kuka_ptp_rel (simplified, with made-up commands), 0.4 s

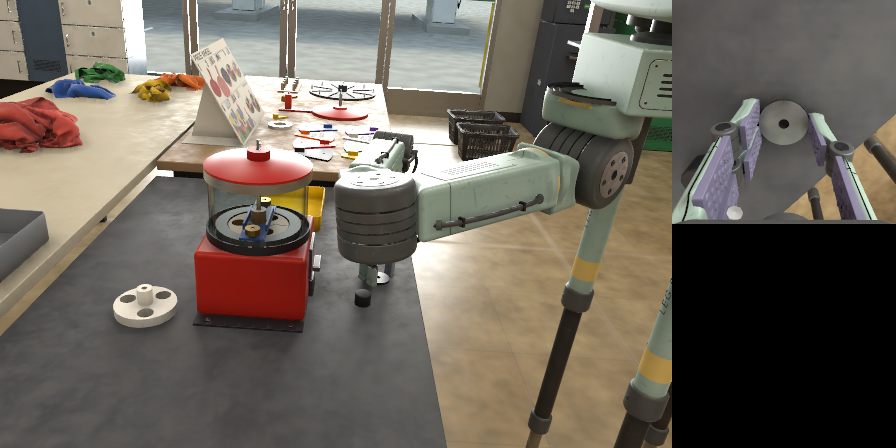R joints -39 88 99 140 -82 -86 -50, 488 -162 19, 0 0 -100, -79 -61 0, 42. Torso joints 615. Base. Camera 568 794 554, 1 -91 -42, -100 -4 6

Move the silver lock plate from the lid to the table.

PTP_REL {A1 -0.03, A2 0.07, A3 -0.22, A4 0.11, A5 -0.15, A6 -0.06, A7 -0.02}
GRIP(59.9)
